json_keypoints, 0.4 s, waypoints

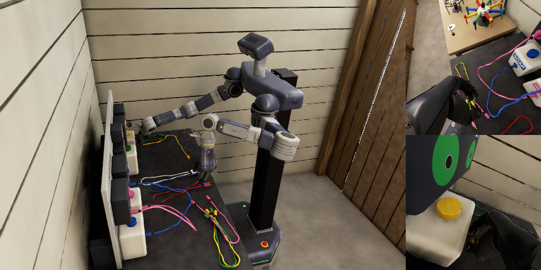R 660 -231 71, 27 -4 -96, -9 -100 2, 21, tips 13 29 124, 22 65 126, 5 66 125, -10 41 61, -21 40 55. L 444 364 257, 29 -36 -89, 12 -90 41, 24, tips 15 -27 124, 24 -66 125, 6 -66 125, -10 -40 66, -21 -39 59. Base. Camera 672 1299 1014, -22 -83 -51, -97 25 2
{"right": {"points": [628.1, -226.5, 186.6, 662.2, -211.1, 70.7, 658.4, -251.7, 71.4], "thumb": [13.1, 29.5, 124.3], "index": [22.3, 65.1, 126.0], "middle": [4.9, 65.5, 125.5], "ring": [-9.7, 41.2, 60.9], "little": [-21.4, 39.8, 55.3]}, "left": {"points": [408.8, 407.1, 362.9, 446.3, 343.7, 265.6, 441.0, 383.6, 247.5], "thumb": [15.0, -27.1, 124.2], "index": [23.9, -66.3, 125.2], "middle": [6.4, -66.1, 125.0], "ring": [-9.5, -40.0, 65.8], "little": [-21.3, -39.3, 59.4]}, "base": [0.0, 0.0, 0.000]}

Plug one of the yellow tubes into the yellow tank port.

{"right": {"points": [616.6, -225.8, 183.6, 653.5, -211.1, 68.6, 649.4, -250.9, 69.1], "thumb": [13.9, 29.5, 124.5], "index": [23.1, 64.2, 125.0], "middle": [6.1, 64.2, 125.5], "ring": [-9.6, 41.1, 62.7], "little": [-21.5, 39.7, 57.9]}, "left": {"points": [408.9, 407.0, 362.9, 446.4, 343.7, 265.5, 441.0, 383.6, 247.5], "thumb": [15.2, -27.7, 124.2], "index": [23.8, -65.6, 125.2], "middle": [6.4, -65.8, 124.9], "ring": [-9.6, -39.9, 65.8], "little": [-21.0, -39.4, 58.8]}, "base": [-0.1, 0.0, 0.000]}
